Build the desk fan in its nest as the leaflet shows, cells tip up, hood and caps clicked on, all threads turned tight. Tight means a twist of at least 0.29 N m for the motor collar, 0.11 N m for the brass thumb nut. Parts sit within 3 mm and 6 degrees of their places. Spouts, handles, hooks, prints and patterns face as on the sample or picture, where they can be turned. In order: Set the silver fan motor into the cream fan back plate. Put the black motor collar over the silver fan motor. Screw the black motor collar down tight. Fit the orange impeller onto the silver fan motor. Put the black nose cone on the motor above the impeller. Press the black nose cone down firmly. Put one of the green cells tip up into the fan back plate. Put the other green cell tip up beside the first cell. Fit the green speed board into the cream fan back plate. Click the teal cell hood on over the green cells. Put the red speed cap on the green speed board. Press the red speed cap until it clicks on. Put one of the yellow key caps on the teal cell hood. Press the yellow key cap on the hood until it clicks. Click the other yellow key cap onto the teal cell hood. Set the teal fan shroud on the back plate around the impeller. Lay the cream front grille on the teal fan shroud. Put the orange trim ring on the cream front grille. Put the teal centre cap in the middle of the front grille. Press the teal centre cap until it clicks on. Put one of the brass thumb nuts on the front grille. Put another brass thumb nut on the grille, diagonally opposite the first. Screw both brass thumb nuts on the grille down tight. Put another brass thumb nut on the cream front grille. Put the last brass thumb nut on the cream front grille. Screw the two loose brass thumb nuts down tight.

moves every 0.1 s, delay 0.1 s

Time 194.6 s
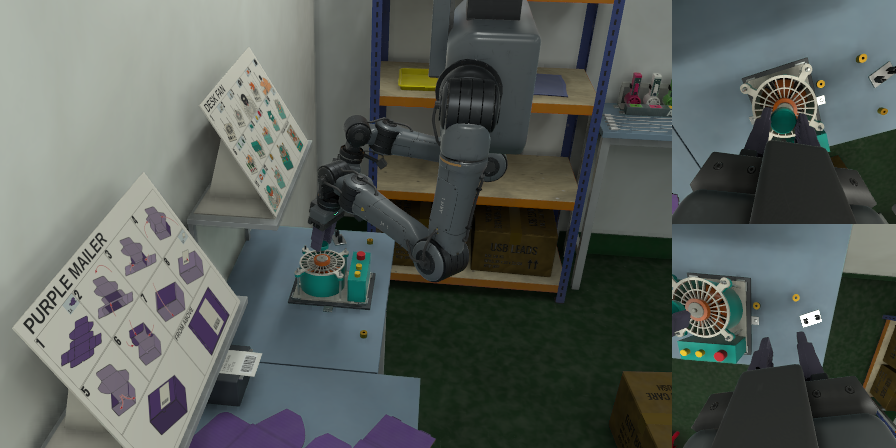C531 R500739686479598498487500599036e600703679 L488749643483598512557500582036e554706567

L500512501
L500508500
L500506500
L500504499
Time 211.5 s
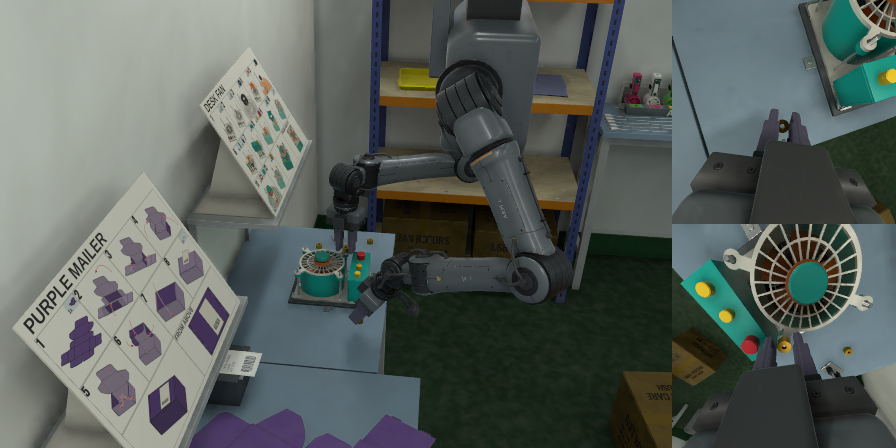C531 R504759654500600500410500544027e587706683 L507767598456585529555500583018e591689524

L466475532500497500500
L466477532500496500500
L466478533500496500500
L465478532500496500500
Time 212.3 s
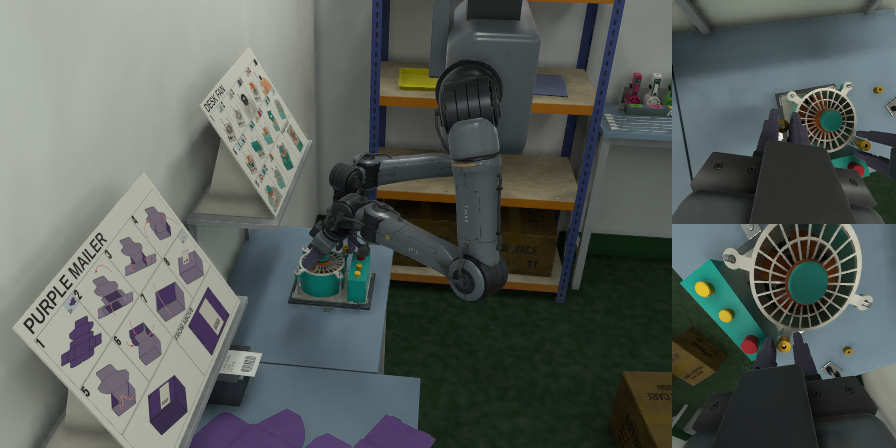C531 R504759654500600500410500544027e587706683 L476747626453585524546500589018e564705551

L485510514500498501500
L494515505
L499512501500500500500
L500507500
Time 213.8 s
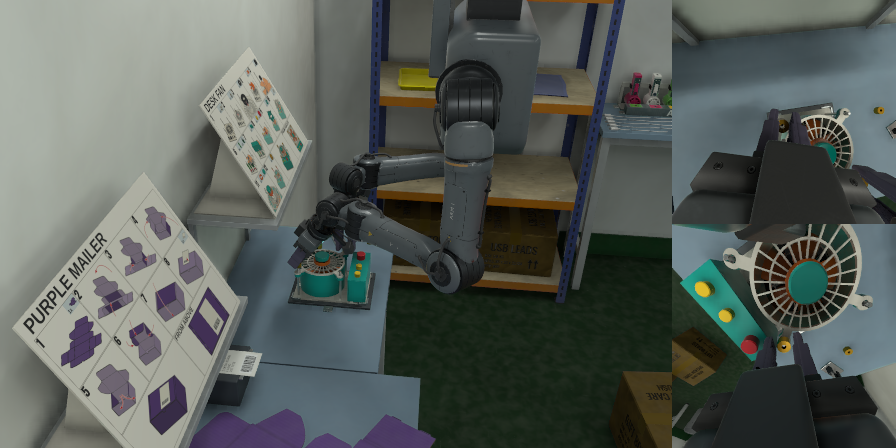C531 R504759654500600500410500544027e587706683 L470754631452585523544500590018e561706556

L500506500
L500506500
L500506499
L500505500
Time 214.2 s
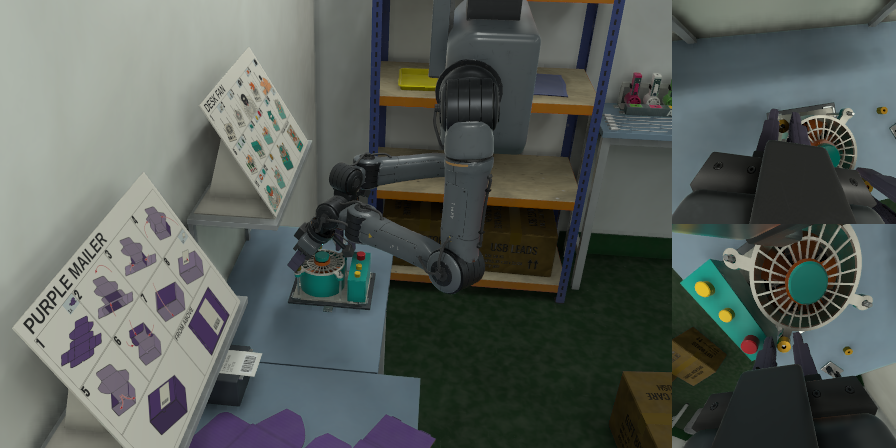C531 R504759654500600500410500544027e587706683 L470756631452585523544500590018e561706556

hold
L500502500500500500500
hold
hold
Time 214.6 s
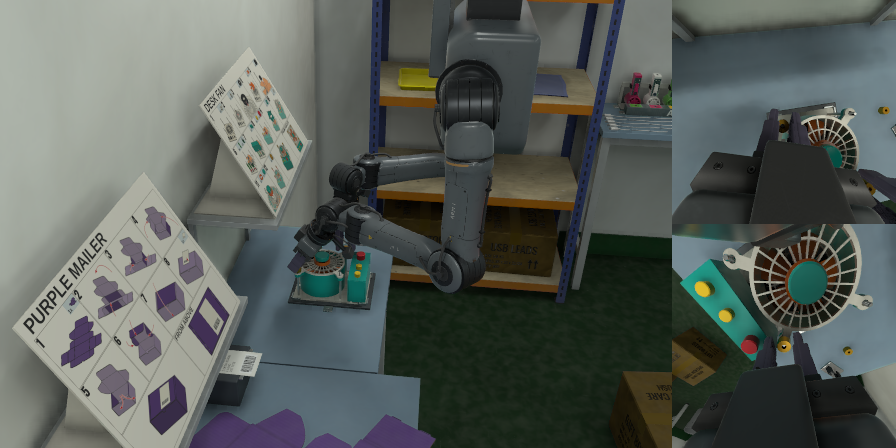C531 R504759654500600500410500544027e587706683 L470757631452585523544500590018e561706556

R500500500500500500496 L500502500500500500510
L500502500500500500505
hold
hold
hold
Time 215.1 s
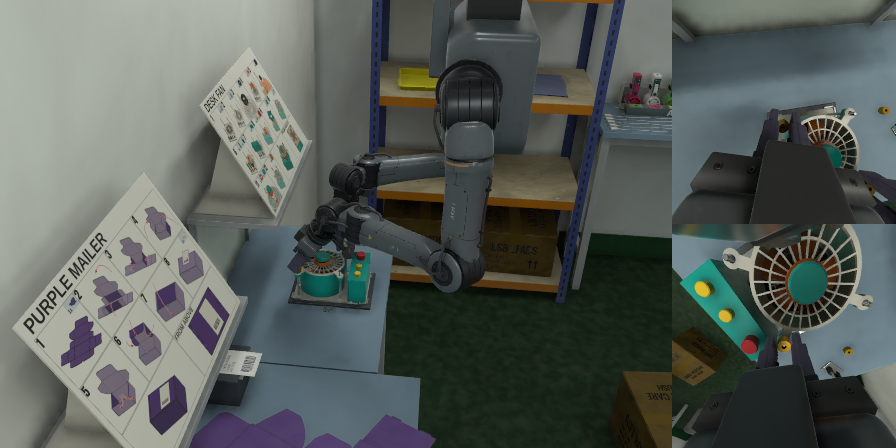C531 R504759654500600500410500544023e587706683 L470757631453585523544500590023e561706556

hold
R499500495 L502500499
R497500486 L504501498
R501500494 L500502498
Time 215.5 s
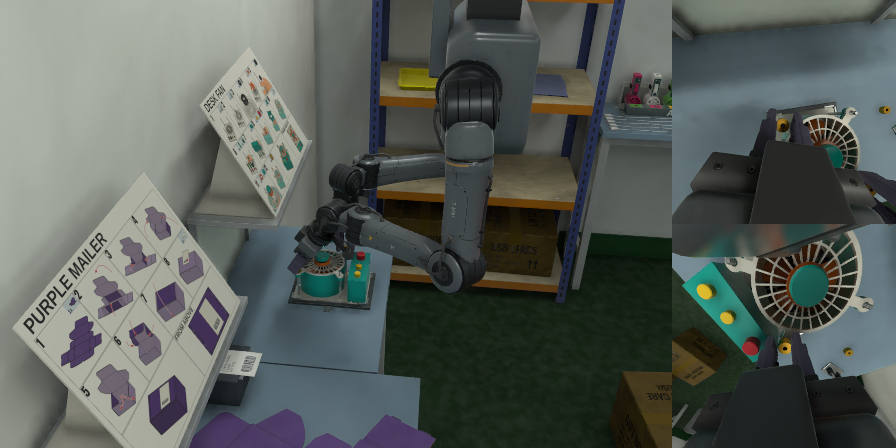C531 R503759651500600500410500544023e585706683 L471758631453585523544500590023e562706556

R510500516 L489501501
R511500525 L495500499
R502500517 L513499489
R491500496 L523500487
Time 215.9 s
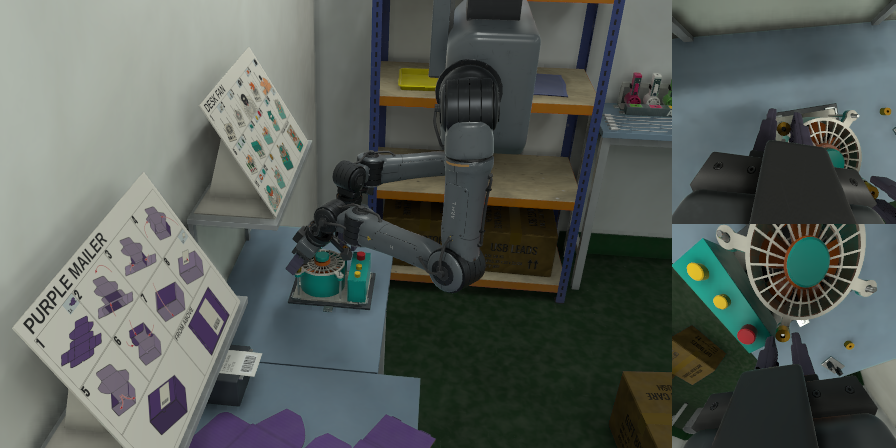C531 R505759659500600500410500544023e590705684 L472758630453585524544499590023e563705555

R486501476 L517501497
R486499474 L497500509
R497499485 L475499517
R509500503 L474500513
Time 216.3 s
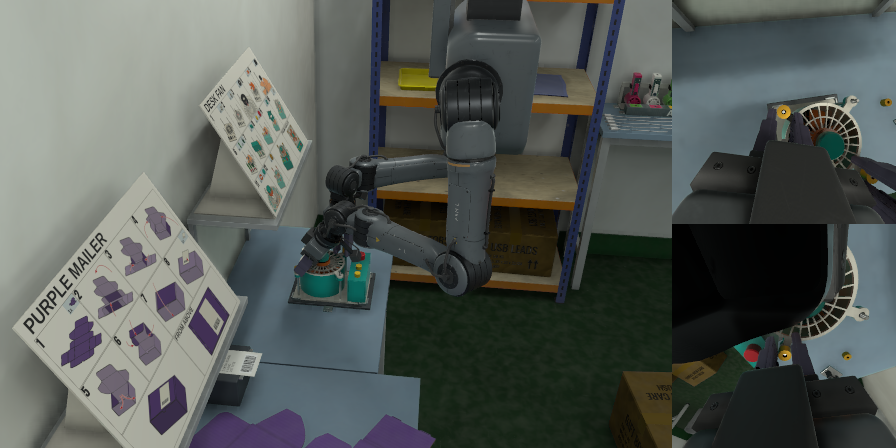C531 R502759650500600500410500543023e583706683 L471758632452585523543500590023e561706556

R516500523 L485499502
R513501526 L504500491
R502501515 L523501484
R491500497 L526501487
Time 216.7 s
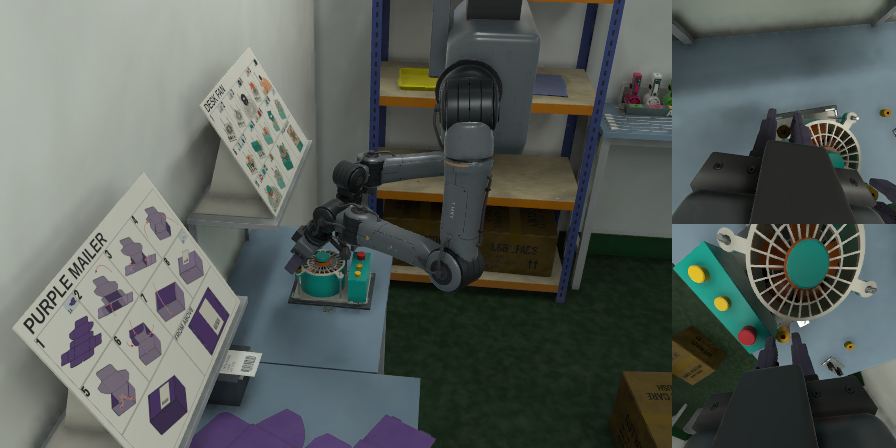C531 R506759659500600500410500544023e590705684 L472758630452585524544499590023e563705555

R484500477 L516501497
R486499473 L497500508
R497499485 L476499516
R509500503 L474499513
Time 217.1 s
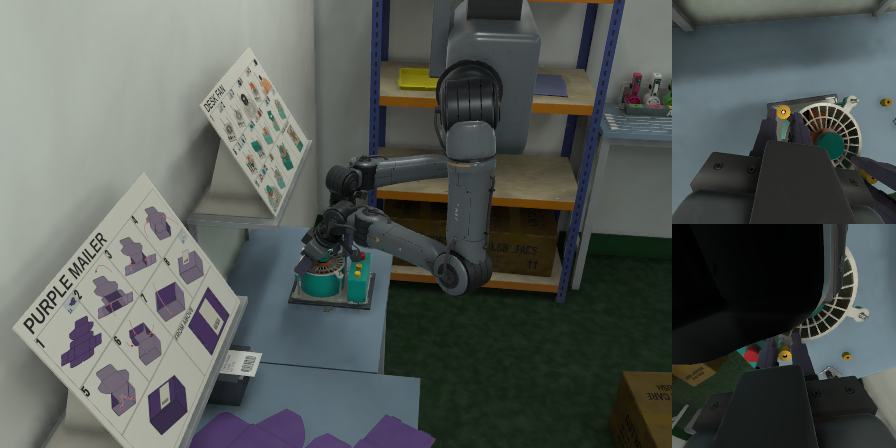C531 R502759650500600500410500544023e584706683 L471758632452585523543500590023e562706556

R516500523 L485500501
R513501526 L504500490
R502501515 L523500484
R491500496 L526500487
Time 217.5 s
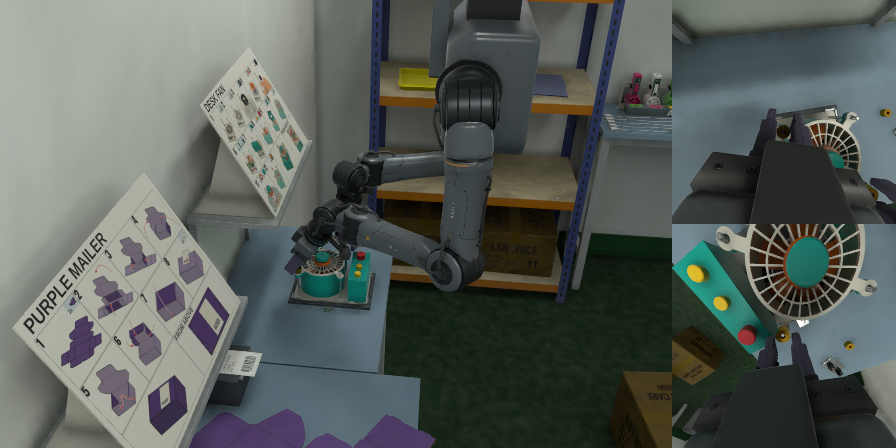C531 R505759659500600500410500544023e590705684 L474758629453585523544500590023e563705555

R484500476 L516501497
R486499474 L497500509
R498499485 L477499516
R509500503 L474500513
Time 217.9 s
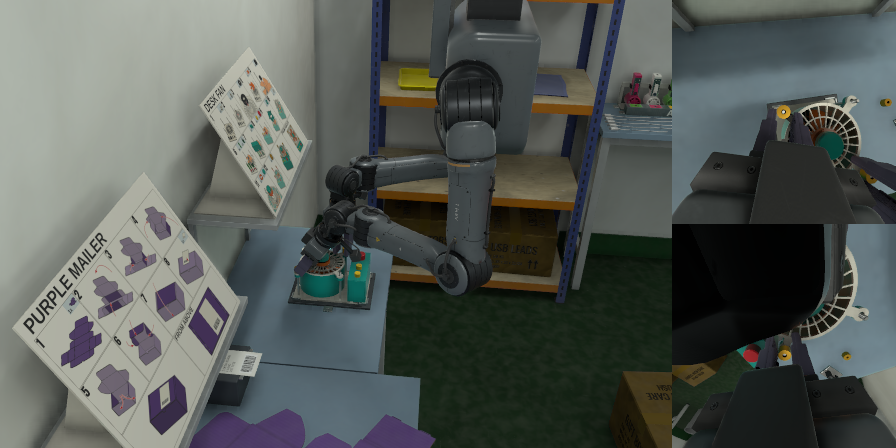C531 R502759650500600500410500544023e584706683 L471758632452585523544500590023e562706556

R516500523 L485500501
R513501526 L504500490
R502501515 L523500484
R491500497 L526501487
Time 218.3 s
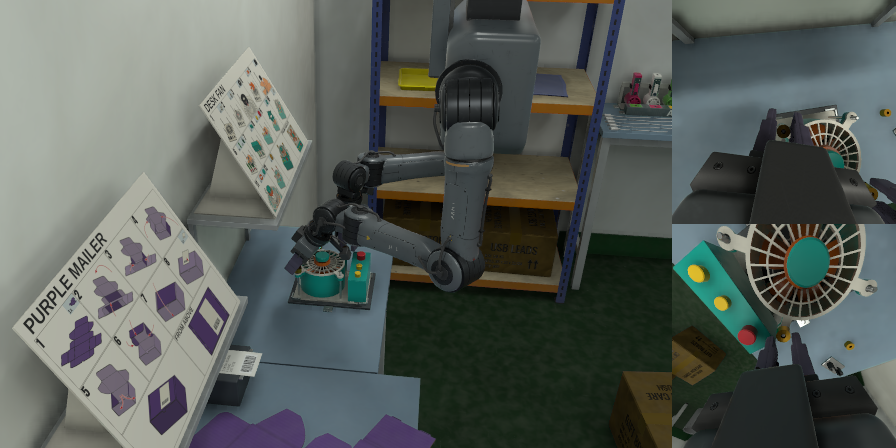C531 R506759659500600500410500544023e590705684 L472758630453585524544499590023e564705555

R484500477 L516501497
R486500473 L496500509
R498499485 L476499516
R509500503 L474499513
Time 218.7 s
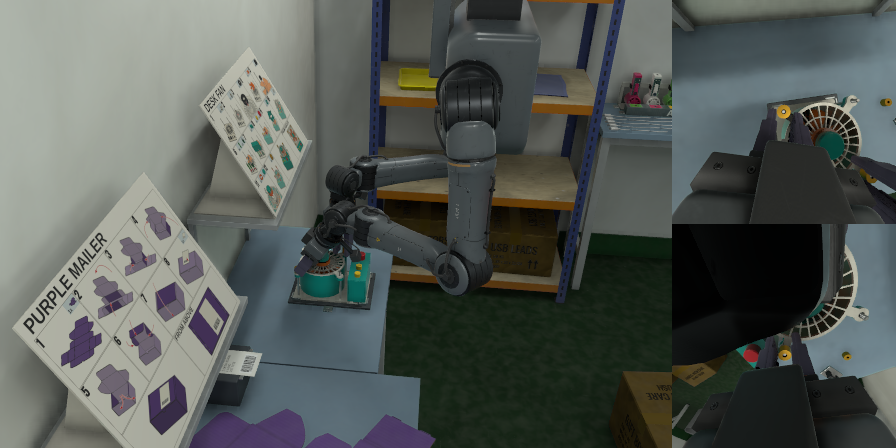C531 R502759650500600500410500544023e584706683 L471758632452585523544500590023e562706556

R516500523 L485500502
R513501526 L503501491
R502501515 L522500484
R490500497 L527500487
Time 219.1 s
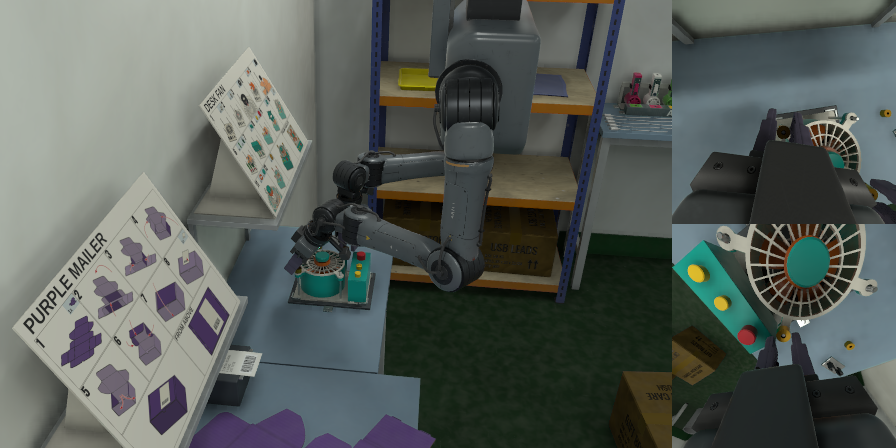C531 R506759659500600500410500544023e590705684 L472758630453585524544499590023e564706555

R484499476 L517501496
R486499473 L497500509
R498500485 L476499516
R509500503 L474499513
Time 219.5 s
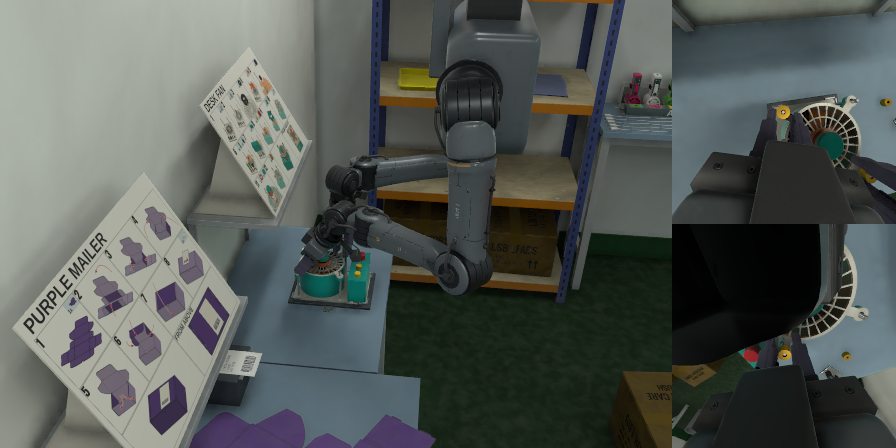C531 R502759650500600500410500544023e584706683 L471758632452585523544500590023e562706557

R516500522 L485500502
R513501526 L504501490
R502501516 L523500483
R491500497 L527501486
